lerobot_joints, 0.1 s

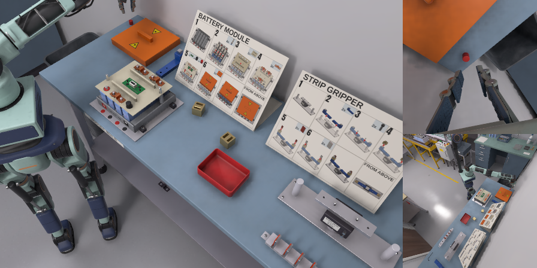R joints -115 -78 -126 45 -42 57 145, 591 -501 945, 36 1 -93, -1 100 1, 32. Torso joints 448. Base. Camera -925 -382 1914, 57 -18 -80, -31 -95 0
{"j1.pos": -114.6, "j2.pos": -78.0, "j3.pos": -126.1, "j4.pos": 44.7, "j5.pos": -42.1, "j6.pos": 57.4, "j7.pos": 145.3, "grip.pos": 23, "t1.pos": 447.6, "forward.pos": 0.0, "left.pos": 0.0, "turn_left.pos": 0.0}

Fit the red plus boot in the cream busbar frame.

{"j1.pos": -114.5, "j2.pos": -79.0, "j3.pos": -126.4, "j4.pos": 45.1, "j5.pos": -42.5, "j6.pos": 55.8, "j7.pos": 145.2, "grip.pos": 23, "t1.pos": 447.7, "forward.pos": -0.2, "left.pos": -0.1, "turn_left.pos": 0.0}
